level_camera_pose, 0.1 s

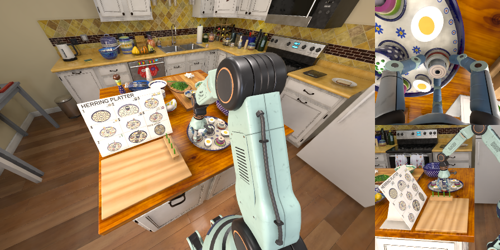R 62 581 509, 1 100 -1, -98 1 -20, 55, tips 0 -36 147, 30 18 146, -31 17 147. Base. Camera 616, 0 70 72, 100 0 0
R515645377501600499402501480055t500500500i500500500m500500500 B500500500

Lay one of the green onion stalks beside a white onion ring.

R515643377501600499402501480056t500499500i501501500
